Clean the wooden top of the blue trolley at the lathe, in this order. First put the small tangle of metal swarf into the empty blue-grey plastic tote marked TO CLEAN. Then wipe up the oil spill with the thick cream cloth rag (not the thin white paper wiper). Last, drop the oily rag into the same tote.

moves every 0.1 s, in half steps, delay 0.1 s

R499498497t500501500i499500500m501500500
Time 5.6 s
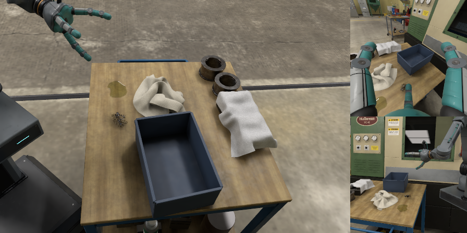C548 R447617428588523458452541422142t500418647i571541647m429541647e365547405

R502504496499498502500t500512500i490494500m510494500
R504514495495494507500
R509530493491486511500t500510499i491495499m509495499
R514544493487480516500t500507499i492495499m508495499
R516554492484476522500t500506500i496498500m504498500
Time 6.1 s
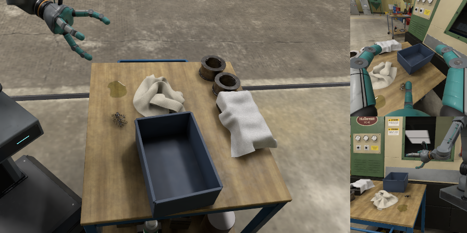C548 R448621428589525461454536419121t500431647i559534647m441534647e365547405

R518560492483474525500i499500500m501500500
R519564491480472526500t500505502i485492501m515492501
R519566491480470526500t500501500i498499500m502499500
R519566491480470526500t500502500i496497500m504497500
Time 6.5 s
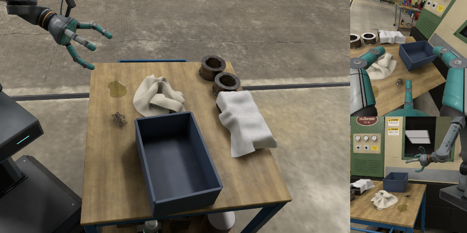C548 R451631427589534472463521409102t500438648i550529647m450529647e368548404

R518566492482470527500t500500499i505503499m495503499
R520566493481470529500
R521566491480470528500
R521566491480470526500t500499500
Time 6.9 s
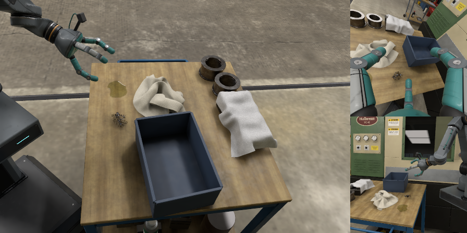C548 R455643426587546482477506403107t500438647i553531647m447531647e372549404

R521564491480470526500
R521564491480470526500
R521566491480470526500
R521566491480470526500
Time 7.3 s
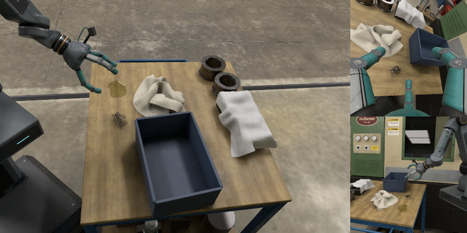C548 R458655425581557491495491401108t500437647i554531646m447531646e379551404

R520566493482472527500
R520560493483472525500
R518556494484476524500
R513544495486480518500
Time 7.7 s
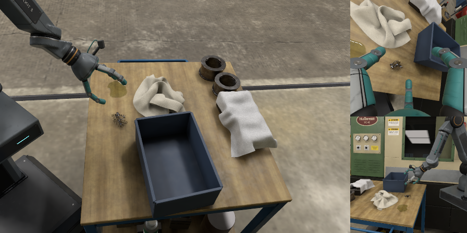C548 R461666425573569497513481403108t500437647i554531646m447531646e387554405

R510532496490484513500
R506518496494490508500
hold
hold
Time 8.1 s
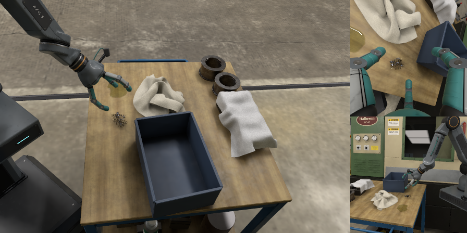C548 R463672424567574499523477406108t500437647i554531646m447531646e391556405

hold
hold
hold
hold
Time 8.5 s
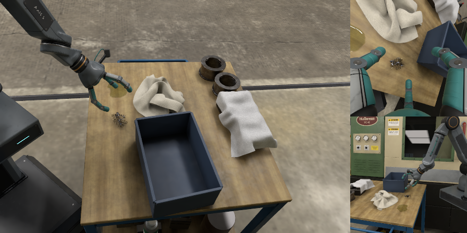C548 R463672424567574499524477406108t500437647i554531646m447531646e391556405

R499496497
hold
hold
hold
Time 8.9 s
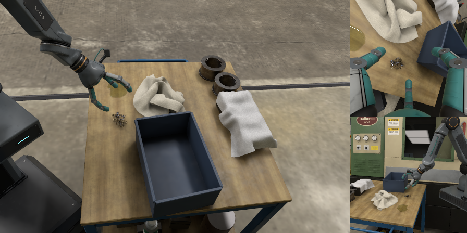C548 R463672424567574499524477406108t500437647i554531646m447531646e390556405

R503516493498496506500t500506500i495497500m505497500
R507538488495492513500
R513564484492488520500i495497500m505497500
R513578484489484526500i495497500m505497500
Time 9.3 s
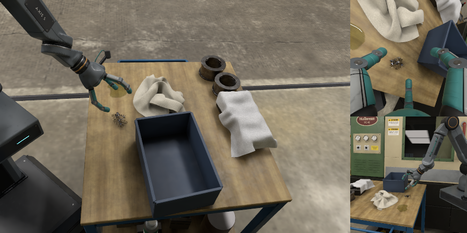C548 R464676423564577499527476407099t500442647i550529646m450529646e395558405

R513586484487482527500t500501500i495497500m505497500
R510582487487484525500t500502500i495497500m505497500
R506570490493488517500t500503500i495497500m505497500
R502552494t500504500i496497500m504497500
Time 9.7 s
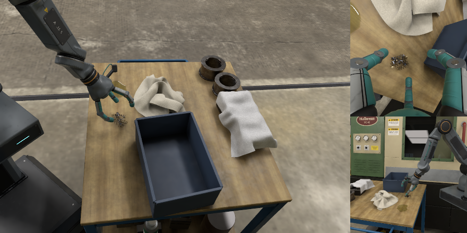C548 R466690421552586498539475411089t500444647i544526646m456526646e405565407

R502532496t500504500i496497500m504497500
R501516498t500504500i496497500m504497500
R499506497500500500500t500505500i496498500m504498500
R498504499t500505500i496498500m504498500
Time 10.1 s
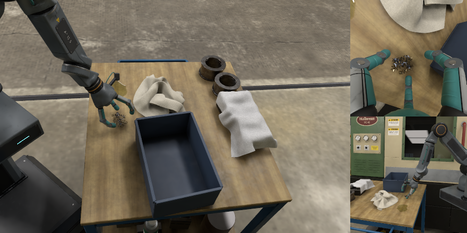C548 R466696421550587499541475412078t500449647i539522646m461522646e409568408

R498504499t500505500i496498500m504498500
R498506499t500505500i496498500m504498500
R499506497t500505500i496498500m504498500
R499506497t500505500i496498500m504498500
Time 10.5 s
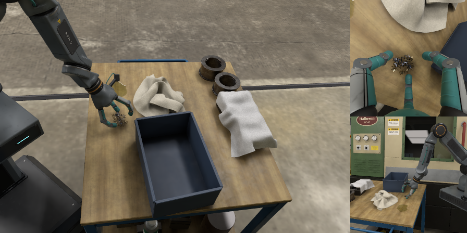C548 R466697421550587499541475412067t500456647i535520646m465520646e409569408

Rt500505500i496498500m504497500
Rt500499500i496498500m499500500
Rt500499500i496498500
Ri496497500
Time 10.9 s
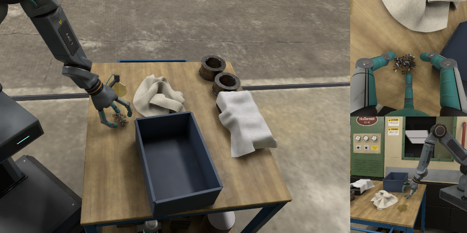C548 R466698421550587499541475412063t500457647i531518647m466520647e410570408

Ri496497500
Rt500502500i498499500m502498500
Rt500507499i493496498m508495499
hold
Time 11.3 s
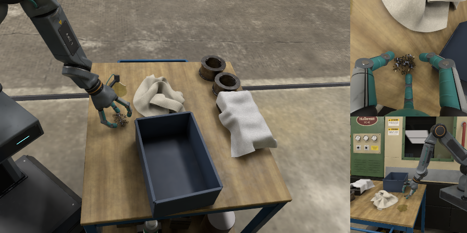C548 R466698421550587499541475412061t500458647i530517647m466520647e410570408

Ri492495497m507496498
Rt500506499i493496498m507495498
hold
Rt500507498
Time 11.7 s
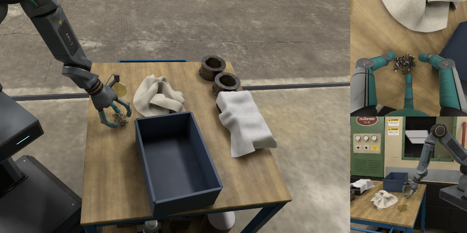C548 R466698421550587499541475412058t500459647i528516646m467519647e410570408

Ri492495498m509494498
Rt500509498i490494497m510493497
R501494498502504501500i489493497m511492497
R504482495505510498500t500510498i488493496m512492496
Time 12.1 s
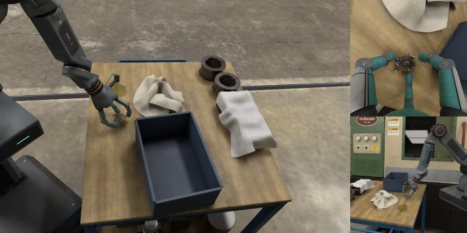C548 R466698421550587499541475412058t500459646i528517646m468520646e410569408

R509466489509518495500t500511498i487492496m513491496
R514448482512528492500
R516434478515536491500
R518426477517540490500
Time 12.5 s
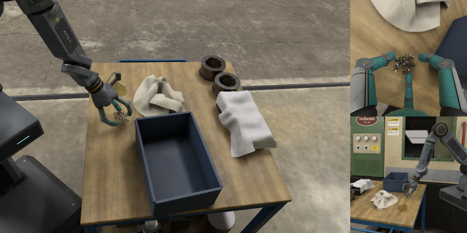C548 R468690418553585497527480406058t500459646i528516647m468519646e406565406

R518424477518542488500
R519424475518542488500
R520426474518544488500
R522426472518542488500
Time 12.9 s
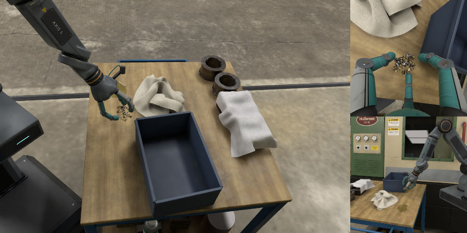C548 R471679415557582493506488401058t500459646i528516647m468519646e399559401

R523432471518544488500
R526436470518542488500
R526442468517542490500
R530446465517542490500
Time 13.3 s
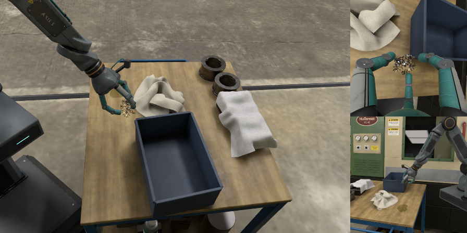C548 R475668410560579487480499402058t500459646i528516647m468519646e394555398

R533452462518544488500
R537458459518544488500
R538462455518544488500
R540466452518542488500
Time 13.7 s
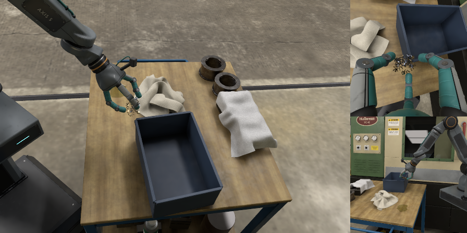C548 R482660403561577479454512412058t500459646i528516647m468519646e393554395

R542472450518542488500
R545478449518542488500
R548484446518544488500
R550488443516542487500
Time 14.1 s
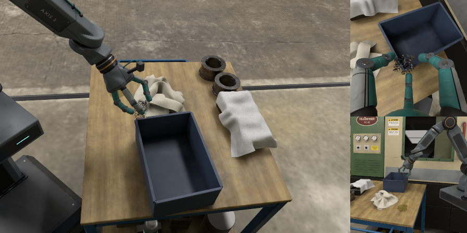C548 R488656395560575473438523425058t500459646i528516647m468519646e396556393

R551492439516542487500
R551494439518542488500
R554498438518544488500
R554498438518544488500
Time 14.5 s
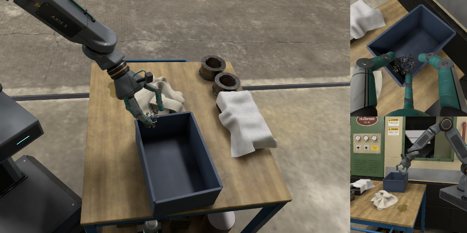C548 R498655384557575465422536449058t500459646i528516647m468519646e403559391

R554498438518542488500
R554498438518542488500i486493495m513490496
R554498438518542488500
R551502439516542487500
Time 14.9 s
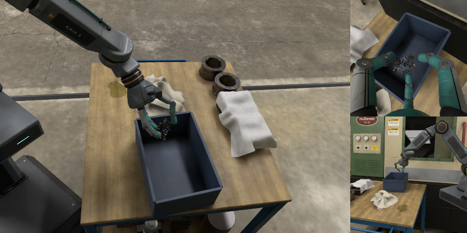C548 R506655375553575460415544471057t500459646i528516647m467519646e410564388

R548504442516542487500
R546510448518542488500
R542518452518542488500
R538528455518540488500
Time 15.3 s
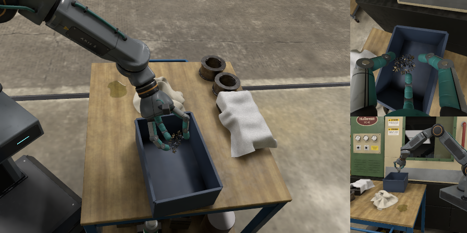C548 R514657365547576455414552497057t500459646i527516647m467519646e418570385

R536544456513532490500
R535566458
R531588463
R523604471
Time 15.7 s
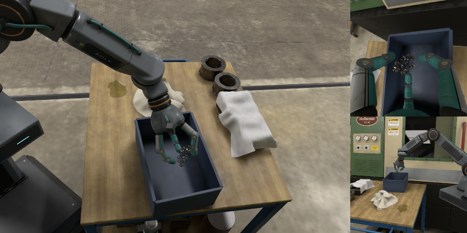C548 R520665358543577453418555515057t500459646i527516647m467519646e426579382

R514610482i487492495m514491496
R509610489
R506598492
R503576493
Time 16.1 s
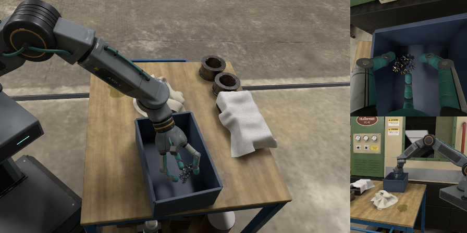C548 R523684355543577453418555515057t500459646i528516647m467519646e434590381

R500548494
R499524497
hold
hold
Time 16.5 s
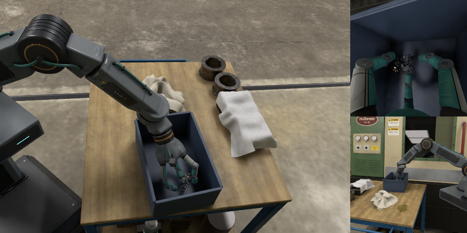C548 R524692354543577453418556515057t500459646i528516647m467519646e436594381

hold
hold
hold
hold
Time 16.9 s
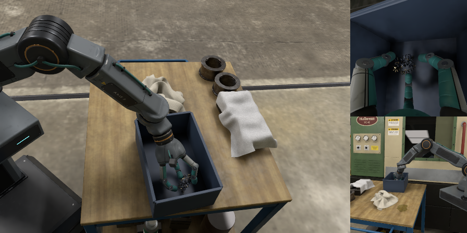C548 R524693354543577453418556515057t500459646i528516647m467519646e436594381

R497496501
hold
hold
R498496499t500506499i494496498m507496498
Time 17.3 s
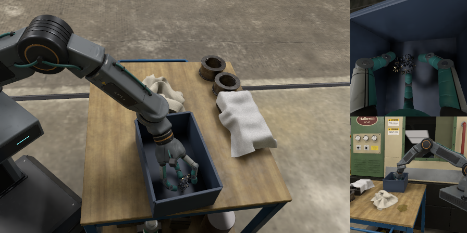C548 R524692354543577453418556515057t500459646i528516647m467519646e436594381

Rt500499500i499500500m501500500
R498494499t500498500i502501500m498501500
R498490499t500496500i504502500m496502500
R496474500t500490500i515509500m491505500
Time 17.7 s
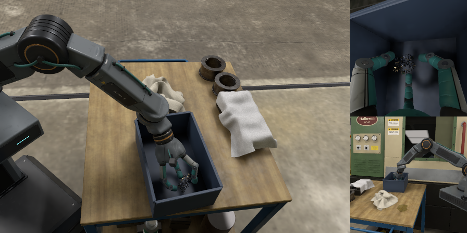C548 R524692354543577453418556515061t500457647i529517647m466520646e436594381

R495454502t500479500i524514500m481510500
R491422505t500483500m483509500
R490400509t500491500
R487382521
